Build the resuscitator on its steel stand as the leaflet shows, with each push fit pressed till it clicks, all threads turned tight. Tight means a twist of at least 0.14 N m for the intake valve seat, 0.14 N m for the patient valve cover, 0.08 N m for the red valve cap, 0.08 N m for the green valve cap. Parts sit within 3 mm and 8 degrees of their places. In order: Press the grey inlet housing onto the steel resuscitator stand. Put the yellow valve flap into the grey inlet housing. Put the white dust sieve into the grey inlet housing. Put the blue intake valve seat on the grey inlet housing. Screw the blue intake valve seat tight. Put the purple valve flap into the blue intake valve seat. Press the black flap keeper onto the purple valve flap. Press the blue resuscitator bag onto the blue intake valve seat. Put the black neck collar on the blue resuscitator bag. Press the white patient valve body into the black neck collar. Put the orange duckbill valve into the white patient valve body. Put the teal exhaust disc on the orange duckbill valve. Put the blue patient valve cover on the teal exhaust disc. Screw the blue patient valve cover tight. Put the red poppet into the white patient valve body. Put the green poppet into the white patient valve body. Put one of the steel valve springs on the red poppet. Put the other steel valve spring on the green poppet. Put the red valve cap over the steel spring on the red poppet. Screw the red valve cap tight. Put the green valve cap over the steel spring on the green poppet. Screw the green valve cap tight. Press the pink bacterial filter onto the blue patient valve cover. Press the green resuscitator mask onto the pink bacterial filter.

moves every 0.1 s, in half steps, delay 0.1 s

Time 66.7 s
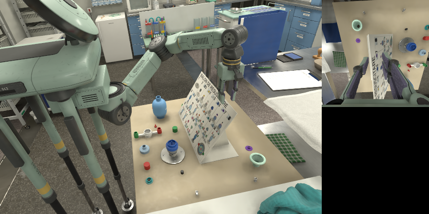C534 R563613423499600500401499484036e495576482

R609550493500442498500e563532444
R594576495500442498500
R576596495502442498500
R560606495502440498500
R541592497501442496500
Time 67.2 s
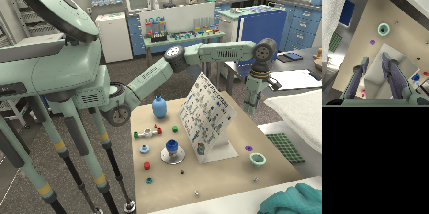C534 R589633421498600500429499429036e513587465

R525570498501446496500
R510542500500466498500
hold
hold
R500500500
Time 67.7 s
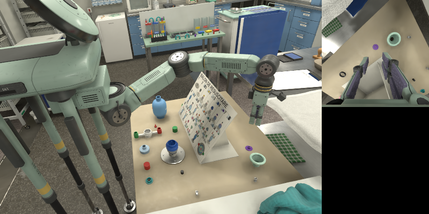C534 R593643420499600500450500414036e515591465

R502502500500500500500
R502510498
R501526492500502500500e501496496
R502548486e501492492
R503568484500504500500e502490488
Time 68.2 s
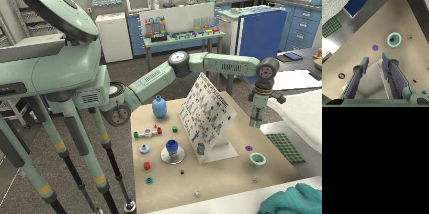C534 R593647419500600500449500414036e515591465

R502586488e505490485
R500592498e503488484
R499586508500498500500e501488486
R496574513500496498500e500488490
R497556516e499490494
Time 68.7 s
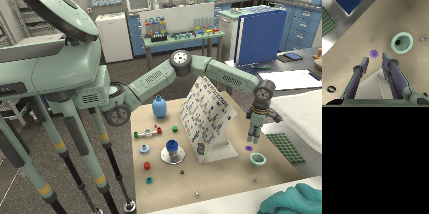C534 R593670418499600500449500414036e516588461

R498532512e499492496
R499512506500498500500e498494498
R500502502
hold
hold
R500512500
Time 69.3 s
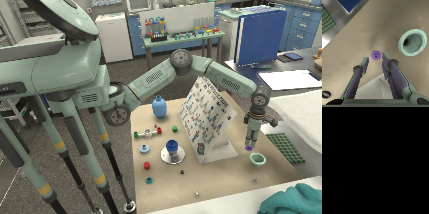C534 R593676420500600500450500413036e516587460

R498524500e502520511
R496532499e503530517
R498532500e505536517
R498524498e501528514
R498518500e502522511
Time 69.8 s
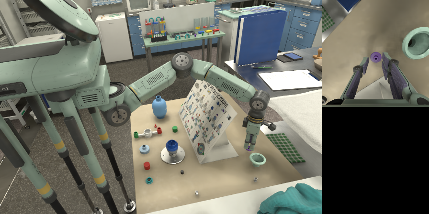C534 R592682420500600500450500413036e517593462

R500510500
hold
hold
hold
R500500500500500500473
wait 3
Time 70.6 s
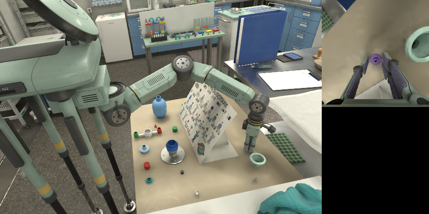C534 R592685420500600500450500413036e518596463

hold
hold
hold
hold
hold
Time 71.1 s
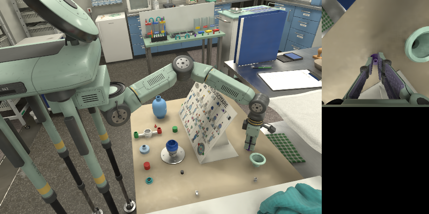C534 R592685420500600500450500413012e518596463

hold
R500500500500500500497
hold
hold
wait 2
R500476500500508500500
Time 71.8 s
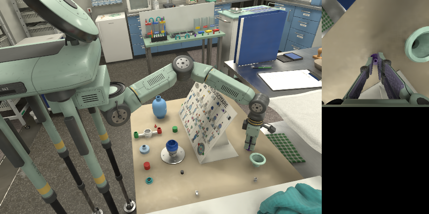C534 R592685420500600500450500413011e518596463

R500448500500518500500
R500422500498524500500
R498404500500528500500e486478512
R500390498500528500500e490490512
R499386496500526500500e493490507
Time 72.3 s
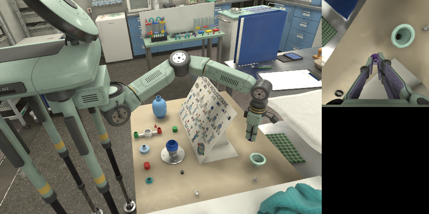C534 R592665420500600500434500425011e515590465

R489386484500528500500e493488503
R478392466500528500500e497482491
R464420441502528502500e502490486
R450444418502528502500e506490481
R440470406500528500500
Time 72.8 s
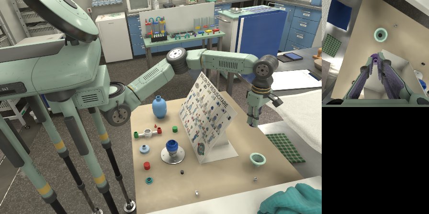C534 R586638410500600500417500445011e514587465

R433484401500528500500
R421494409500528502500e511506486
R411500427500528502500e508518501
R398502459500528502500
R387500494498528502500
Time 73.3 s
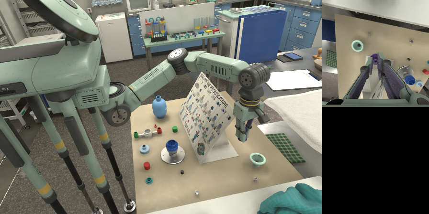C534 R564635387501600501405501469011e515586461

R391500529498526502500
R395504552500526502500
R399514565500528502500
R407528567499528504500
R420556561501528504500
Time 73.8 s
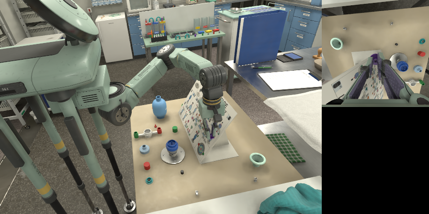C534 R535637398501600500400501495011e503586480

R439578548502528502500
R462576528500528502500e477540537
R481564513500526502500e491526519
R495538505500516502500e497512508
Re500504500
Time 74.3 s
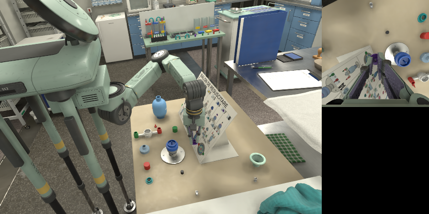C534 R523655407501600500402501520011e495596493

hold
hold
B499500500
B492505500
B480514499
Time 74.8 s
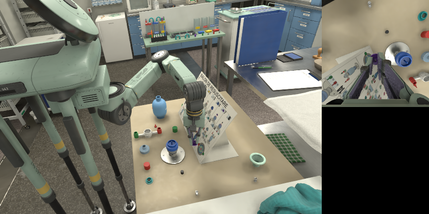C534 R523655407500600500402500521011e495597493

B467523499
B459528499
B459528499
B466524498
B476517499
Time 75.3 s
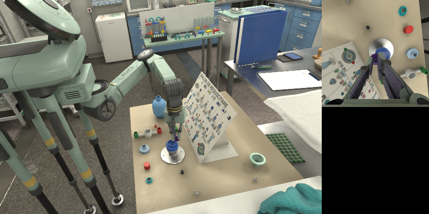C534 R502655416500600500402500521011e476597501

B490507500
hold
hold
hold
hold
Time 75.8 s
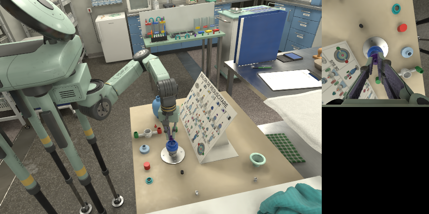C534 R498655418500600500402500522011e470597504

hold
hold
R502514500500506500500
R504528503500512500500
R504522503500510500500
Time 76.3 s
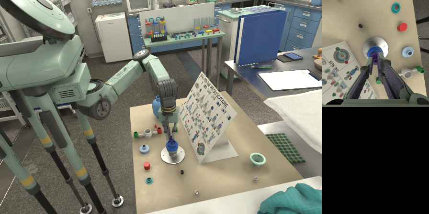C534 R498657418500600500403500524011e470598505

R500508500
hold
hold
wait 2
R502502500
R502506500
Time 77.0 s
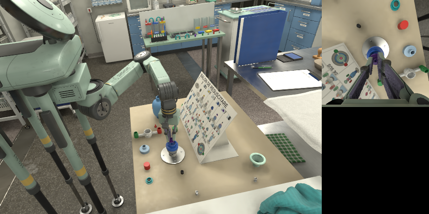C534 R498659419500600500404500527011e470599505

R502508500
R500510500
R500512500
R500510500
R500506500
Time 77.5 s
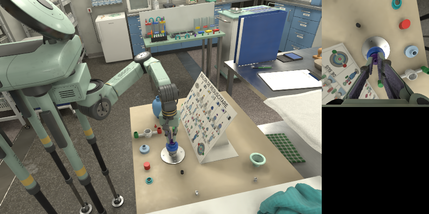C534 R498662419500600500404500527011e471600505

hold
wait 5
R502498500
hold
R502500500
hold
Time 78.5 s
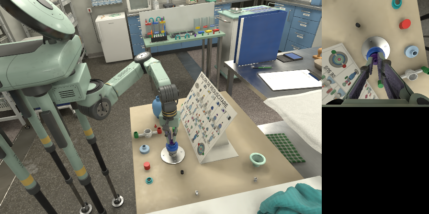C534 R498662419500600500404500527011e471601505

hold
R502504500
R502510500
R502512500
R502516500
hold
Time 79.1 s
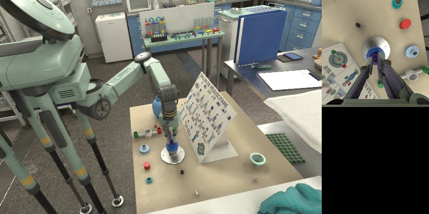C534 R498663419500600500404500527011e471601505

hold
hold
R502500498500500500516
hold
hold
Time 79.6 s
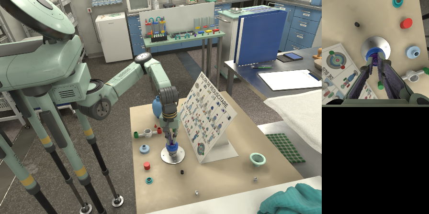C534 R499664419500600500404500527015e471602505

hold
hold
hold
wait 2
R500480498500502500509
R502460490500504500500
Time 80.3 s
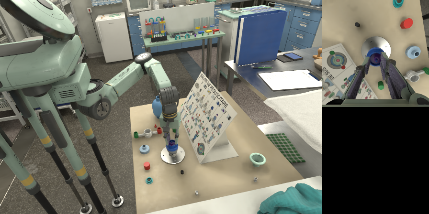C534 R499664419500600500404500527027e471602505

R513470460500510500500
R523494427500514500500
R529520406500516500500
R529538406500516500500
R524554419500516500500
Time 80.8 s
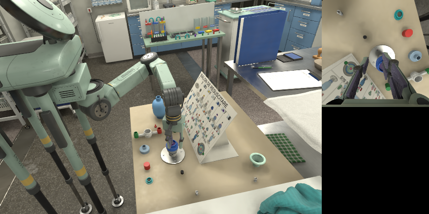C534 R503661405500600500407500537036e482599493

R519560440498516498500
R510554465498516498500
R504542487498514498500
R501524496498508500500
hold
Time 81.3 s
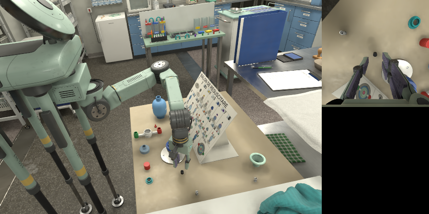C534 R507674391500600500413500550036e493606480

hold
hold
R500512500
R500526500
R500534500
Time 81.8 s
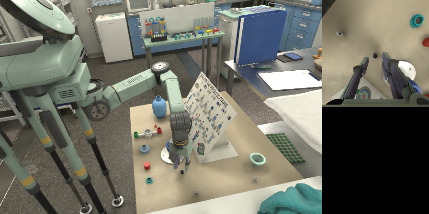C534 R507677391500600500414500551036e493607480

R500536500
R502526500
R500518502
R500510500
hold
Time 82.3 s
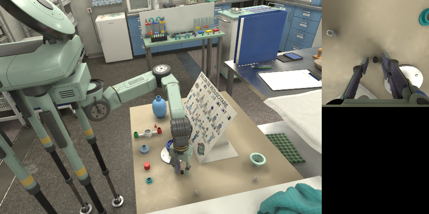C534 R507685391500600500414500551036e493611479

hold
hold
R500500500500500500464
hold
hold
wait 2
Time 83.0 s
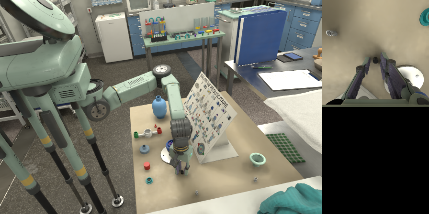C534 R507685391500600500414500551023e494611479

hold
hold
hold
hold
hold
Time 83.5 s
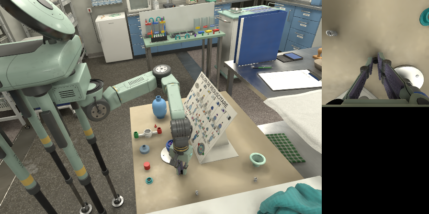C534 R507685391500600500414500551011e494611479

hold
hold
R497476506500496500500
R496450513500492500500
R490432535500488500500
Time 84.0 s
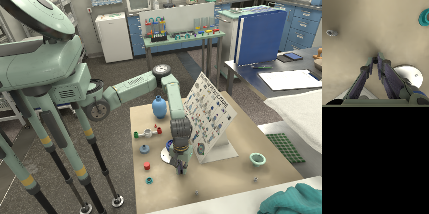C534 R507681391500600500413500549011e492608481

R482422556500484500500
R477418573500484500500
R473422583502484500500e435470572
R473432585502484502500e431480571
R474452577502484502500e432482563
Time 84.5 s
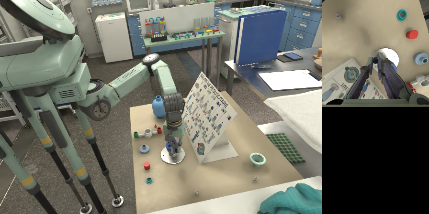C534 R502662407501600499407501538011e480600495

R483488550502488502500
R492518523502490502500
R498520510
R500508502
R500502500
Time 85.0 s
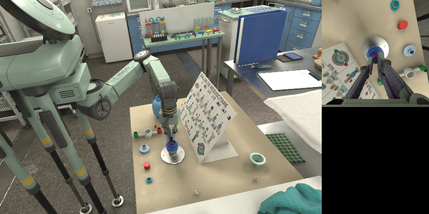C534 R498659419500600500404500528011e470599505

hold
hold
R502502500
R502506500
R500510498
R500510498
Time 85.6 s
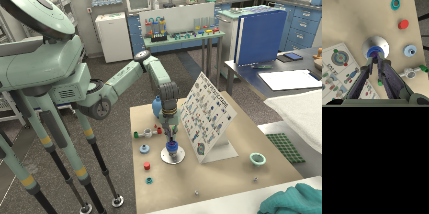C534 R499660419500600500404500528011e470599505

R500512500
R500512500
hold
R500506500
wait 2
R502506502
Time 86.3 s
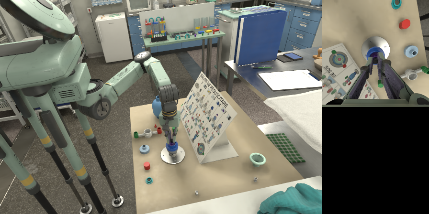C534 R498662419500600500404500528011e471600505

R504506503
hold
hold
R502506502500500498500
hold
hold
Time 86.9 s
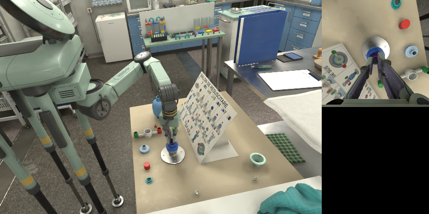C534 R498662419500600500404500528011e471600505

R500506502
hold
hold
hold
R500506500
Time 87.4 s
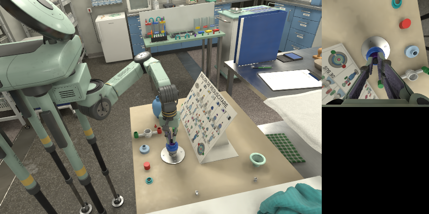C534 R498663419500600500404500528011e470600505

R502512500
hold
hold
R502510500
R502514500
R502518500
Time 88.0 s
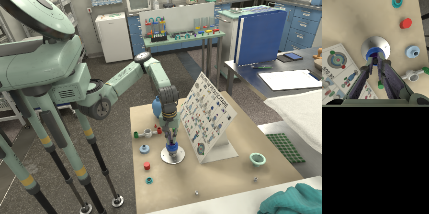C534 R498664419500600500404500528011e471601505

R502522500
hold
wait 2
R502514500
R502508500
R502500500
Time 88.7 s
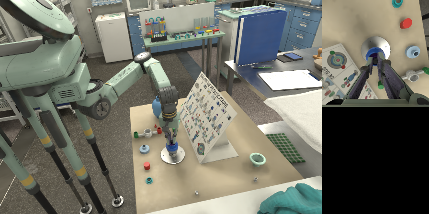C534 R498664419500600500404500528011e471601505

R502494500
hold
hold
R502494500500500500516
hold
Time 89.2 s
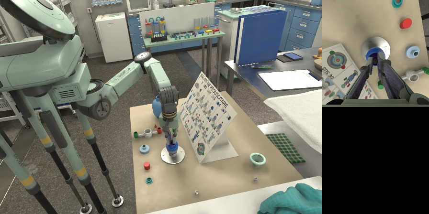C534 R498664419500600500404500528011e471601505

hold
hold
R500500500
hold
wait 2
R499478506500492500540
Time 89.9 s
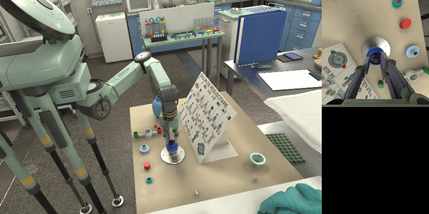C534 R499663419500600500404500528027e471600505

R497456518500484500540
R489454549500474500540
R484464582500468500540
R479474608500464500540
R478484616500464500540
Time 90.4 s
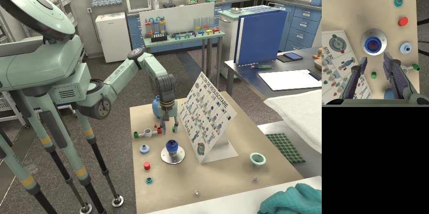C534 R496653433500600500400500506052e453597516

R477490620500464500540
R477490622502464502540
R477492622502464502532
R478492626502462500500
R479490622502462500500
